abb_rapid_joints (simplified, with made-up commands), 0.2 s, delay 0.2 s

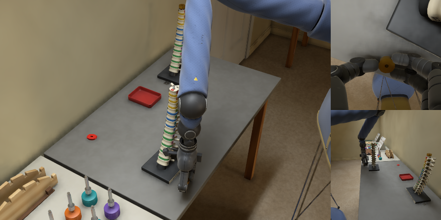R joints 107 7 -127 111 -52 3 -74, 631 62 26, 1 0 -100, -12 -99 0, 20, tips 0 -23 159, 15 19 160, -15 19 160. Torso joints 619. Base. Camera 597 1093 1183, 8 -78 -62, -99 -11 0
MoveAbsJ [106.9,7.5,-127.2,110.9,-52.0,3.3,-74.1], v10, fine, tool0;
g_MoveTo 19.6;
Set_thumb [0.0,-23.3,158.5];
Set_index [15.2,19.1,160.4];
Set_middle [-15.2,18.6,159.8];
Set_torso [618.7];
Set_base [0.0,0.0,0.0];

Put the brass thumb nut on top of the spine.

MoveAbsJ [116.1,9.7,-124.5,114.3,-53.5,11.6,-82.0], v400, fine, tool0;
g_MoveTo 4.2;
Set_thumb [0.0,-17.3,156.5];
Set_index [15.2,13.0,157.4];
Set_middle [-15.2,15.1,158.5];
Set_torso [616.7];
